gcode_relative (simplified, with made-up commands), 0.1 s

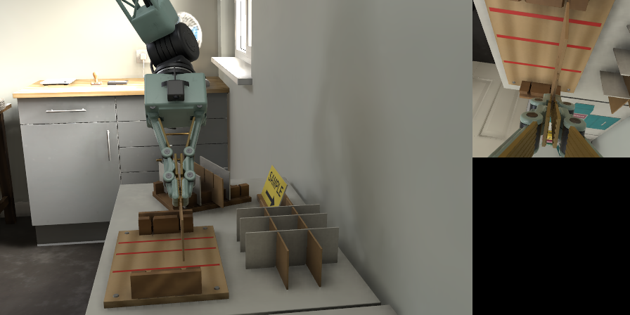R 773 103 137, 0 -71 -71, 100 0 0, 2. Base. Camera 757 -773 433, 13 96 -26, 99 -13 -1

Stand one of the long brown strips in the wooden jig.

G91 G1 X-0.4 Y-0.2 Z-3.5 A0.0 B0.0 C0.0 S0.0
